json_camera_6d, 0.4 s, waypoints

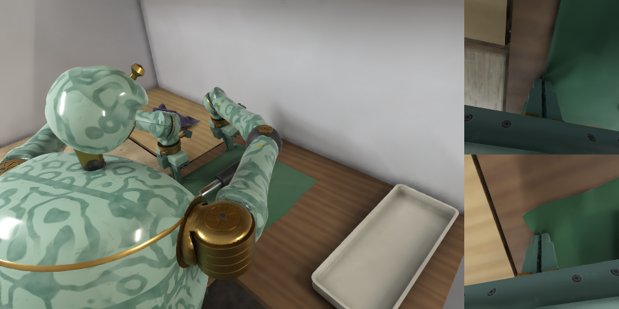R -8 -29 1085, 21 70 68, 70 38 -61, 3. L -181 83 952, 6 81 59, 70 39 -60, 3. Base. Camera 631, -6 -81 -59
{"right": {"position": [-0.008, -0.029, 1.085], "rotation": [0.687, -0.601, 0.408, 0.697, 0.385, -0.606], "gripper": 0.003}, "left": {"position": [-0.181, 0.083, 0.952], "rotation": [0.713, -0.448, 0.539, 0.698, 0.386, -0.603], "gripper": 0.003}, "base": [0.000, 0.000, 0.000]}

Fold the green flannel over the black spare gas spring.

{"right": {"position": [-0.004, -0.025, 1.084], "rotation": [0.687, -0.601, 0.409, 0.697, 0.384, -0.606], "gripper": 0.005}, "left": {"position": [-0.178, 0.087, 0.951], "rotation": [0.713, -0.449, 0.538, 0.699, 0.393, -0.598], "gripper": 0.005}, "base": [0.000, 0.000, 0.000]}
